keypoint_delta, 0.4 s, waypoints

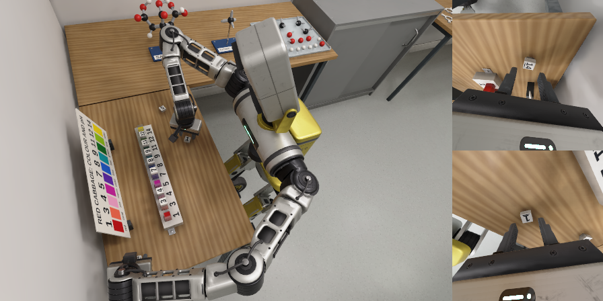R -42 900 629, 5 98 20, -97 0 23, 44. L -163 899 143, -7 89 45, -99 0 -15, 44. Base. Camera 950, 11 84 53, 99 -13 0

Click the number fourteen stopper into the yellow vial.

R500525499499500499499500499 L500500500 B500500500
